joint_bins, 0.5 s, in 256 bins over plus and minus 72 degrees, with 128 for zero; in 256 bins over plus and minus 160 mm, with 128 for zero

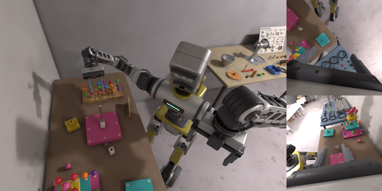R joints 123 115 -86 115 -42 87 -41, 285 -367 346, 45 72 -52, 84 -54 -3, 46. L joints 166 30 -130 79 147 -112 37, 345 209 506, 0 0 -100, 0 100 0, 110. Torso joints 365. Base. Camera 676 163 962, -60 -37 -71, -60 80 9

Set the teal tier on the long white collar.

126 103 120 127 158 92 138 106 128 128 128 128 128 128 128 255 128 128 128 128
